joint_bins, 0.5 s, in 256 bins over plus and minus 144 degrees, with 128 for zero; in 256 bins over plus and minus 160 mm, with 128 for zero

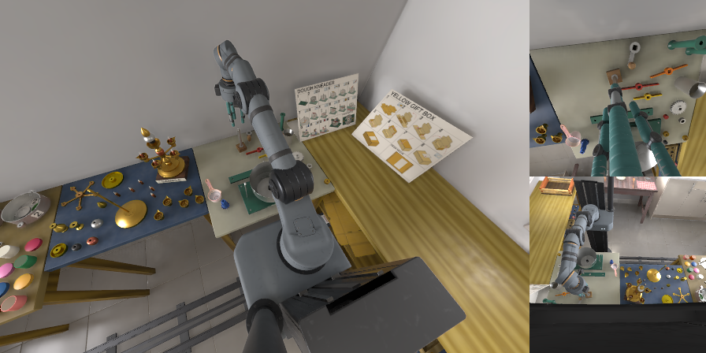R joints 9 -12 61 33 -32 103 -66, 722 6 215, 2 1 -100, 59 -80 1, 45. Torso joints 803. Base. Head -22 58. Camera 4 143 822, 49 -20 -85, -37 -93 0

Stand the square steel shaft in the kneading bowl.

131 124 129 134 131 120 136 89 128 128 128 128 128 128
